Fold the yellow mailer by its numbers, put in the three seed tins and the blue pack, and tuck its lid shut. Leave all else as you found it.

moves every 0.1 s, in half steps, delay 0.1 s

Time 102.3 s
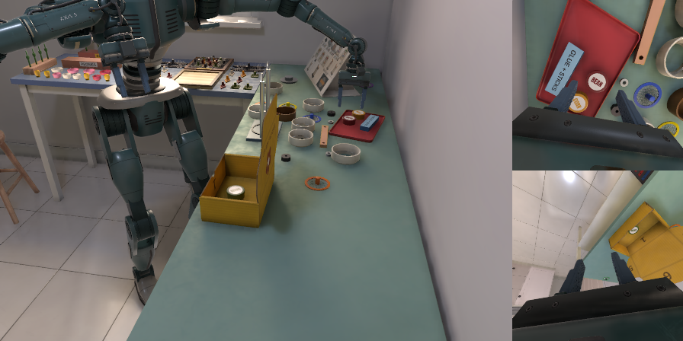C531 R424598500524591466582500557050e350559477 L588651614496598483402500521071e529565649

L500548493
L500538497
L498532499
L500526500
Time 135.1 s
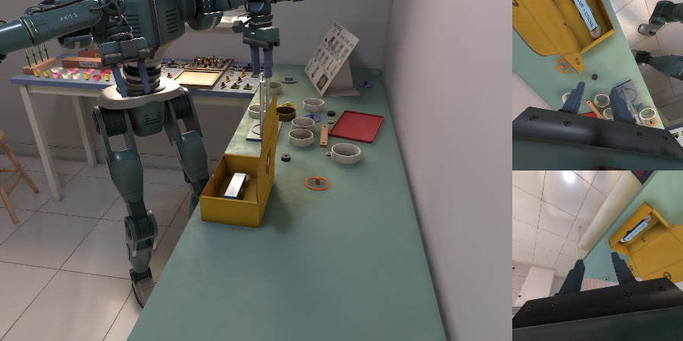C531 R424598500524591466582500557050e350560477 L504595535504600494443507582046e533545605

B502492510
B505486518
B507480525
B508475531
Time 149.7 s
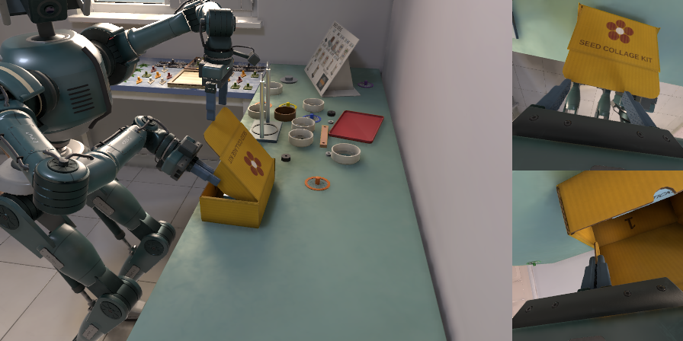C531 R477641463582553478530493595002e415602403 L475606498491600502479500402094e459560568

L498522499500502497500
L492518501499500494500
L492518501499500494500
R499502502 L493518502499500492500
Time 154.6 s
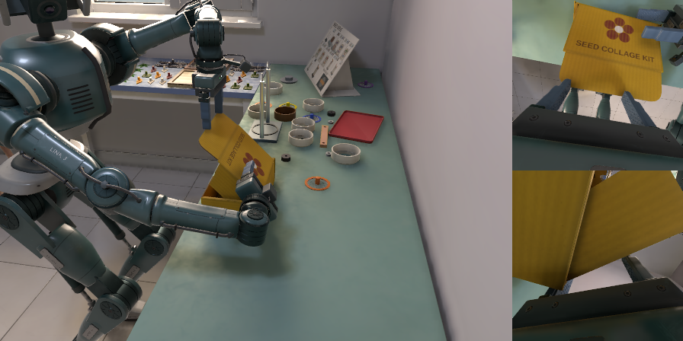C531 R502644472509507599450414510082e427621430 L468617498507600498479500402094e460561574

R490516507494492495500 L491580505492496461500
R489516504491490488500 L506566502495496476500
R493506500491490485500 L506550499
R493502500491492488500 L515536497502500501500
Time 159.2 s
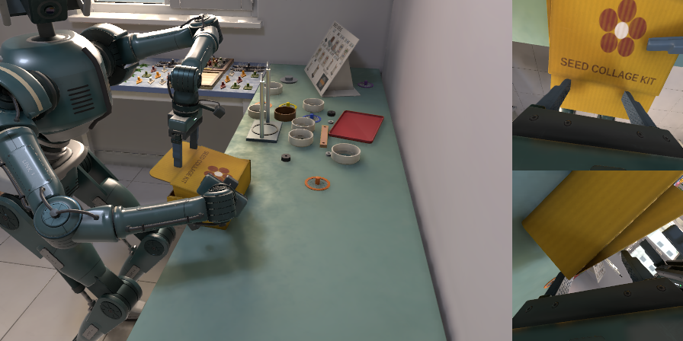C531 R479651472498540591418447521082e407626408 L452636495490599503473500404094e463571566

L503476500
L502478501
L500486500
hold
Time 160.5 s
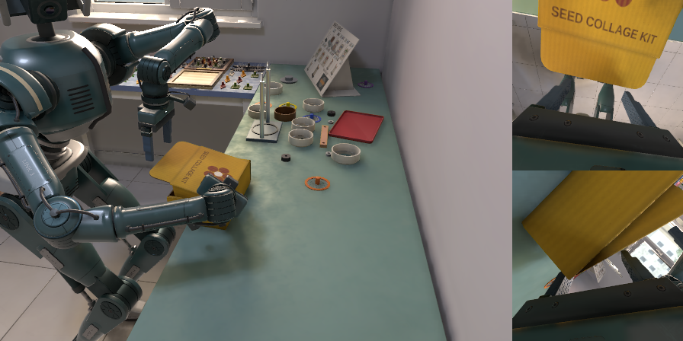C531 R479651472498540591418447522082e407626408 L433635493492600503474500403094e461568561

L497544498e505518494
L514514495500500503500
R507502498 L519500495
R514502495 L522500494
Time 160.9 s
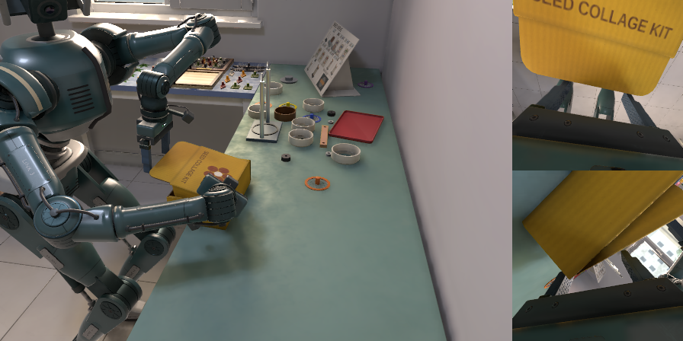C531 R480651472498541591418447521082e408626408 L434640492490599503474500403094e462571560

R525502494 L528500494
R530502493 L535500491
R536502492 L539500492
R537502491 L540500490
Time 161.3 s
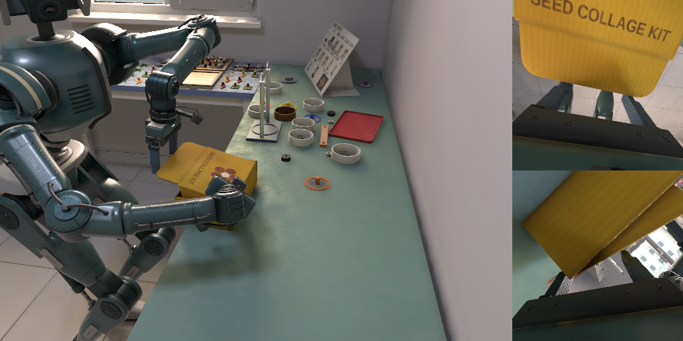C531 R485652470498541591418447522082e411625411 L440640491490599503474500403094e462571560

R535502491 L536500490
R530502493 L530500490
R524500495 L523500493
R515500497 L515500497
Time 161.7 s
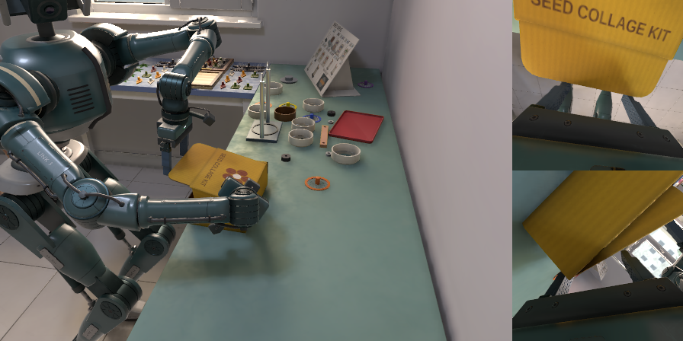C531 R492652468498541591418447521082e419622417 L447640489490599503474500403094e462573559

R507502498 L507502498
hold
R501502498 L501500498
hold
R500500500500500500500
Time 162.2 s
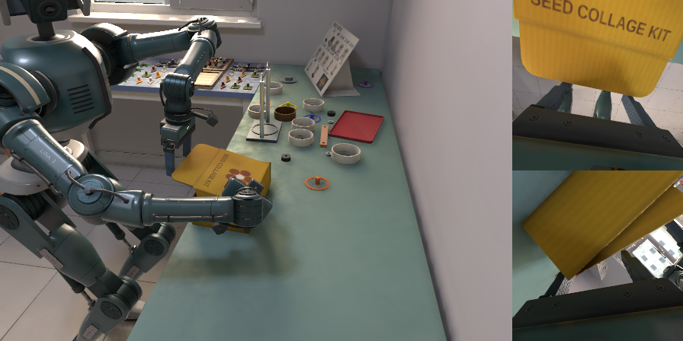C531 R493652468498541591418447522082e421621419 L448640488490599503474500403094e462573559

hold
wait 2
R499500502505504504500 L500502500
R496500502510506510500 L503504500500500503500
R496498502511506511500e495504496
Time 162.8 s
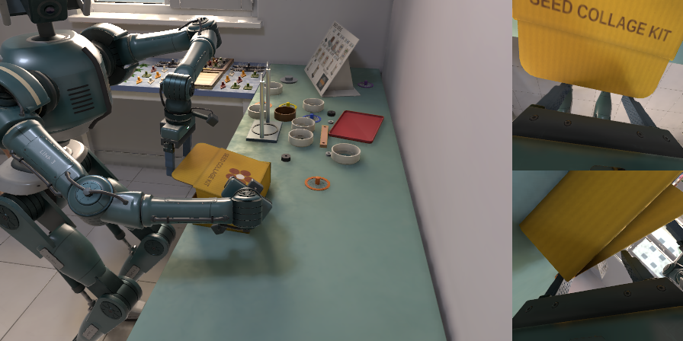C531 R493652468499537593421443522082e420622419 L449641488489599503474500403094e463573559

R499494502511504511500 L504502498
R500492500513506513500 L507502498
R502490501515506514500 L510504497
R502488501513506513500 L510504497
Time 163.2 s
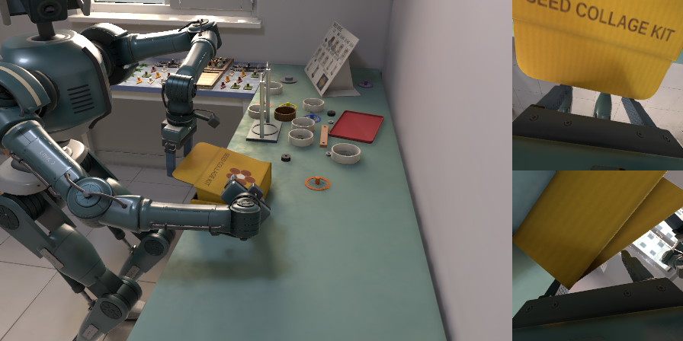C531 R494651468501529596427435521083e419623419 L449641488488599503474500403094e463574559

R499486504511504511500 L510504497
hold
R494494505
hold
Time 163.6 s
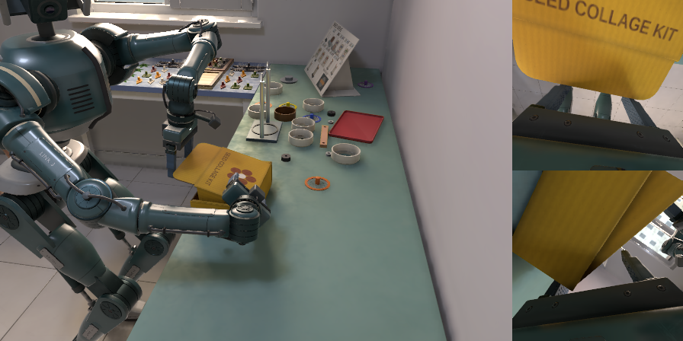C531 R494650467504525597431431521083e419623419 L449641488488599503474500404094e463574559

L508502499
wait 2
L506518499
R492496507503496502500 L503534500
L502544501
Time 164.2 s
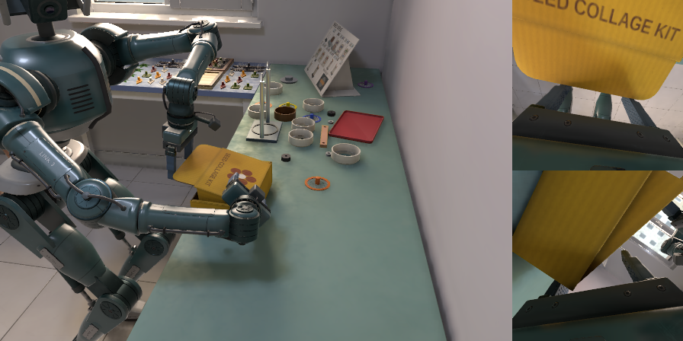C531 R494650467504525597431431521083e419623419 L449644488488599503474500404094e463575559

L504548501
L506546499
L508540499
L511534499
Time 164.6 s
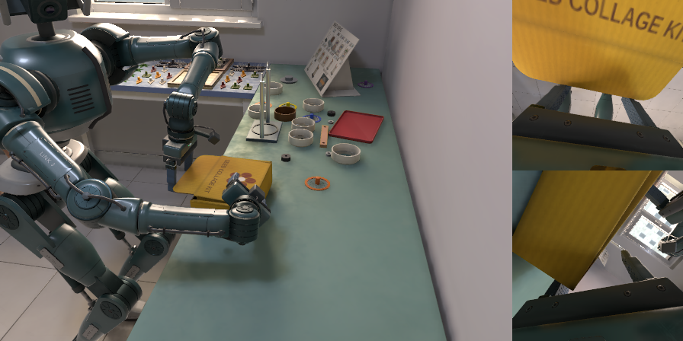C531 R494649467504525597431431520083e419623419 L448653488488599503474500404094e463580558

L512528497
L516524495
L516520495
L515512497
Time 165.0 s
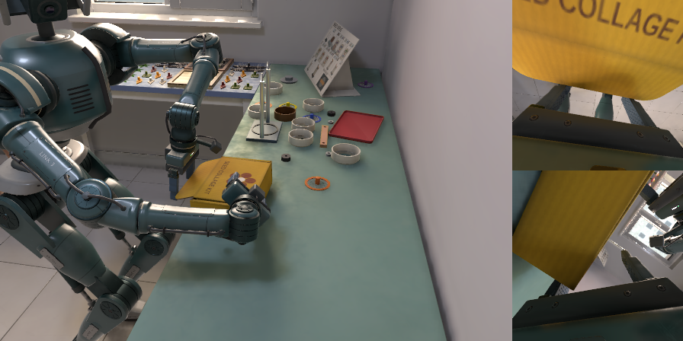C531 R494649467504525597430431520083e419623419 L449659488488599503474500404094e463583557

hold
hold
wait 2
R496498505502496504500 L510490497
R500498503504496505500 L514482495
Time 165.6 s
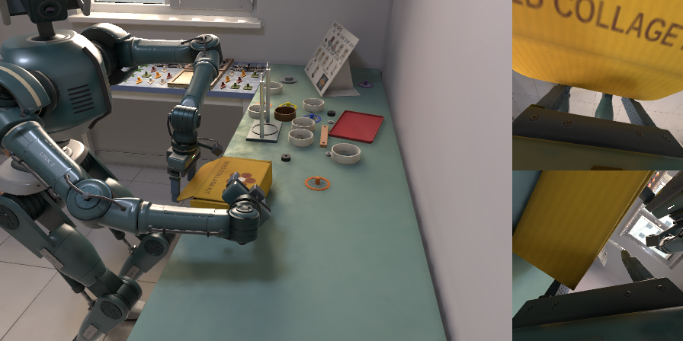C531 R494649467504524597431431520083e419623419 L450660488488599504474500404094e464584557

R499496504505498506500 L518470493498498496500
R496496505505500506500 L522460494499496494500
R495494506507500508500 L528456494499498492500
R496494505508500509500 L532460492497498490500
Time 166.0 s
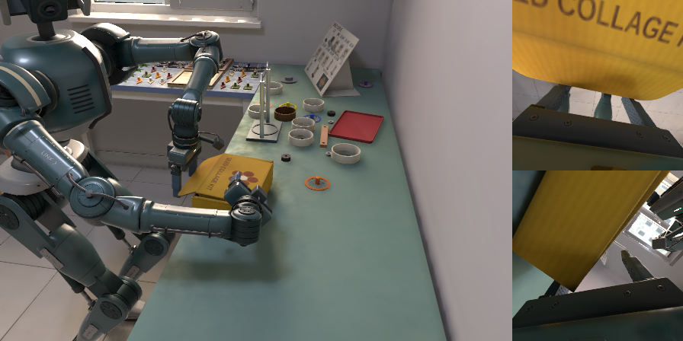C531 R496649467505522597433429520083e420623420 L452654487489599503474500403094e463580557

R496496505508500509500 L535466491496498489500
R496496505507500508500 L537474491499498489500
R496494505505500506500 L540480490499500489500
L537486491497500490500
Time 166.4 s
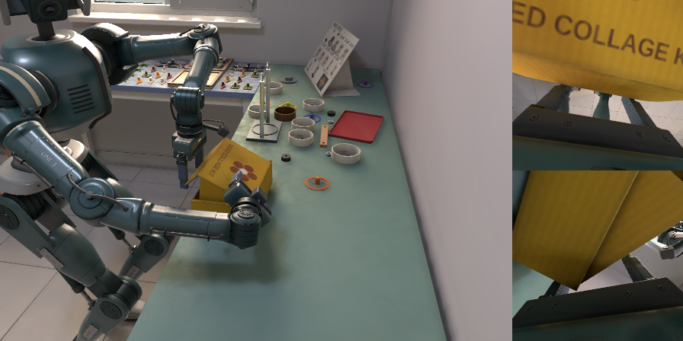C531 R496648467505518598437424518083e420624420 L459647485497600501475500403094e463576557

R498496503503498502500 L525492494
hold
hold
hold
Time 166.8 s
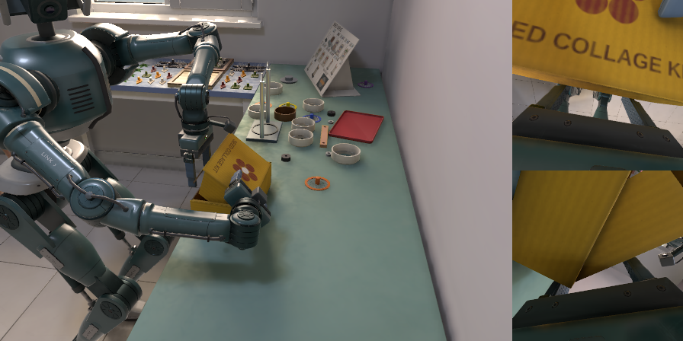C531 R496648467505517598438423517083e420624421 L463646484499600500475500403094e463576557

hold
R498498503 L510490497498500493500
R495500504500498497500 L516480495497500488500
R495502504498498496500 L522478494496500482500
R493508502495496496500 L525482494494500478500
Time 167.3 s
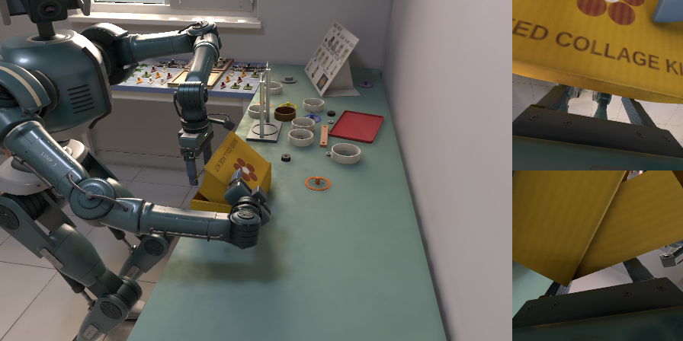C531 R496647467505516599438424516082e420624421 L464644484504600499475500403094e462574557

R492514504494496495500 L523486493493500480500
R492518504492494494500 L518490496495498484500
R492516504489492489500 L510500497495498486500
R494512505485492486500 L503510500496500489500
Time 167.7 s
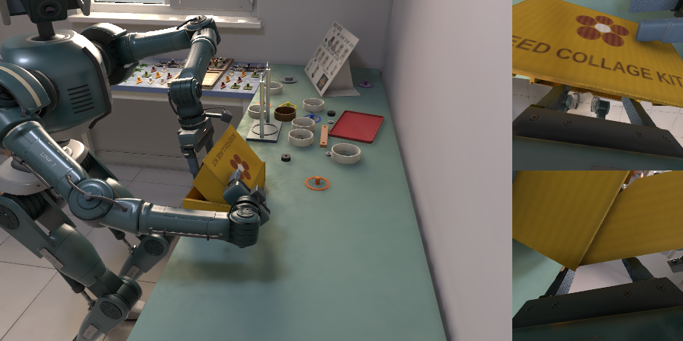C531 R495648467503519598435426517082e420623420 L468642483518598496474501403094e462571557

R492516504484490485500 L499514502495500486500e497490498
R493518502485490483500 L498516503495498481500
R493518502485490483500 L496512502494498478500
R493518502487492487500 L494506501495500481500
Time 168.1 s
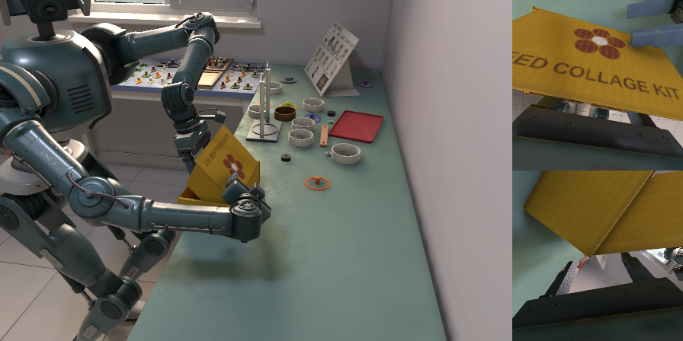C531 R494650468500529596426435519082e420622420 L467645483530595492475500403094e461569557

R496512502
R499506502497498498500
L502500501
hold
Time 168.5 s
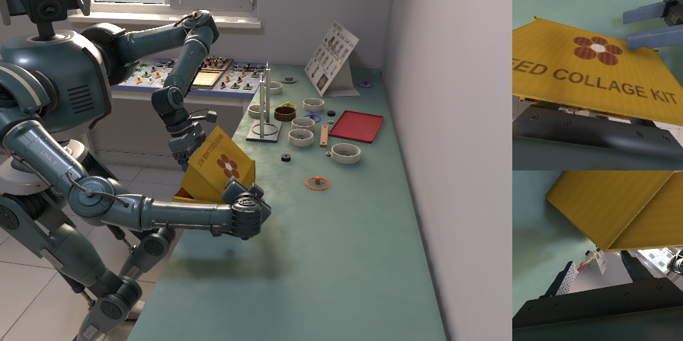C531 R493652468499533594423439520082e420622420 L466646483536593490474500403094e461568556

hold
hold
R500496500497500498500 L481506505500500503500
R503488500 L463510509502500507500
R504484498505504504500 L478506506505500514500
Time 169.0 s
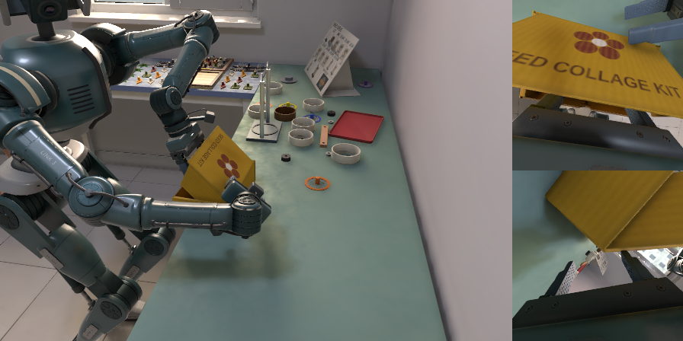C531 R493651468499534594423440521082e420622419 L462647484534594491474500403094e461568557

R507484498513508513500 L501500498505500519500
R507488498517510518500 L515498497506500522500
R507488500518510516500 L516496495506500522500
R506490499517510518500 L516496495507500520500
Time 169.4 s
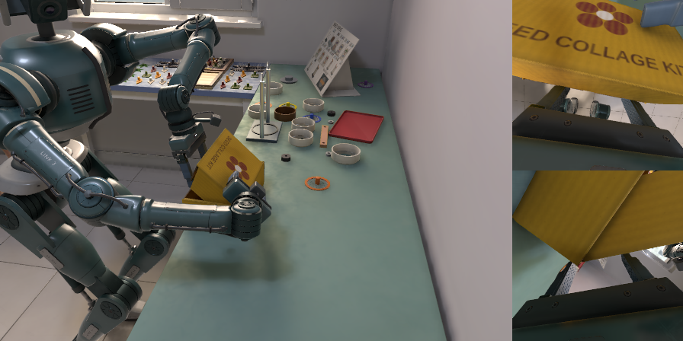C531 R495648468503523597432429519082e420623420 L464646484519598495474500403094e462571558

R506494499515510517500 L514498495507500518500
R503496500508506509500 L508498496502500514500
L500498500503500510500
R500500500 L486492505
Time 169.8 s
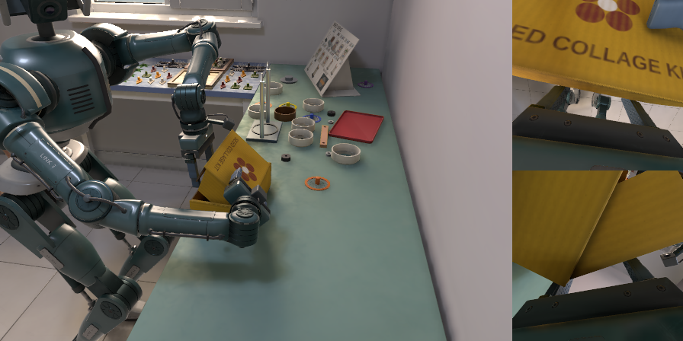C531 R496647468506517598438423517082e419625420 L465646484507600498474500404094e462574557

L472484506
L464476510498498499500
L463476512500498497500
L467480510498500496500
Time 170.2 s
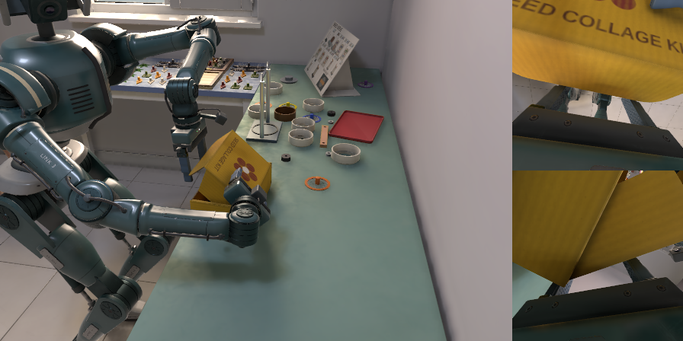C531 R496647468506517598438423517082e419625420 L458641486508600498475500403094e462570559

L471484508498500496500
L482490504
hold
hold
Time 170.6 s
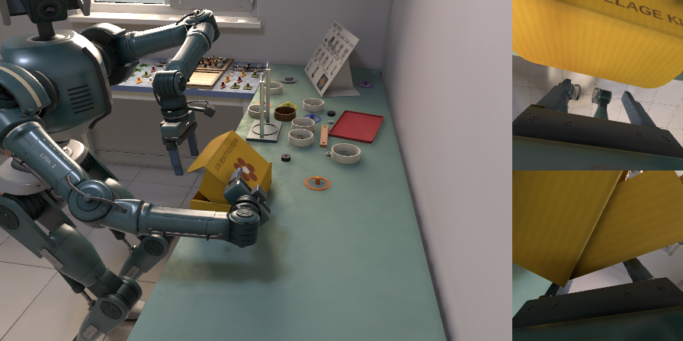C531 R496647468506517598438423517082e419625420 L454639486510599497475500403094e461568559

hold
hold
L504476498500500497500
L511452496499500494500e490468503
L528458494499500492500
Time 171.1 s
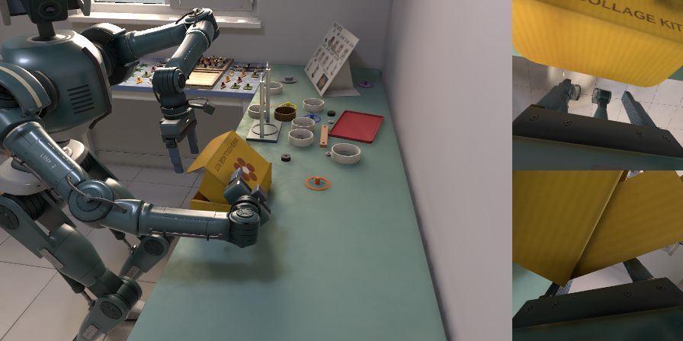C531 R496647468506517598438423517082e419625420 L455634486512599497475500403094e460565560

R500500500502500501500 L540478490497500490500
R498502499503502502500e496498492 L533500493
R497502498504504505500 L519514495500500497500
L512524497500500497500
